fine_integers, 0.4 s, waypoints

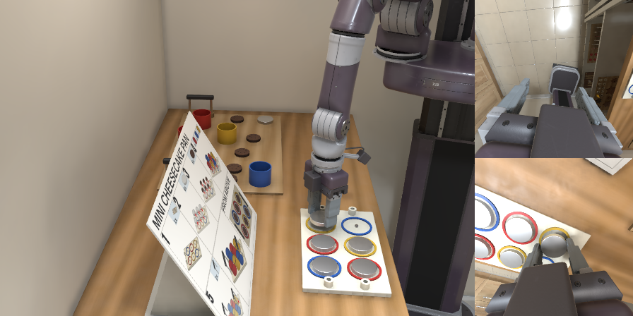R 406 -293 902, 0 0 -100, -67 -74 0, 50. L 441 212 1093, 0 0 -100, 0 -100 0, 94. Base. Camera 1437 -150 1594, -84 -28 -47, -32 95 0
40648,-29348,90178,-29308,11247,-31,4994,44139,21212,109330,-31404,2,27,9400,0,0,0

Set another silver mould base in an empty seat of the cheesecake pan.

40529,-29296,89868,-29306,11241,-32,4402,44175,21233,109310,-31409,1,17,9400,-11,6,-2
